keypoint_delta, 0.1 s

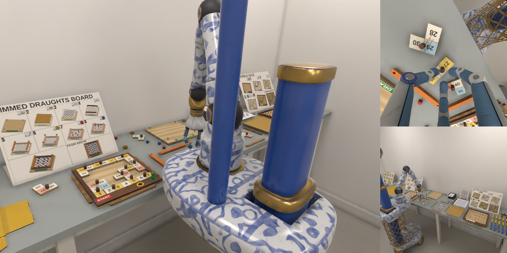R 40 483 1005, 0 100 0, -45 0 -89, 25, tips 0 -20 147, 17 10 147, -18 10 147. Base. Camera 542, 1 36 93, 100 -3 0

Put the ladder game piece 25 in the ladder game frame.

R497502502500500500500500500i500500500m500500500 B500500500
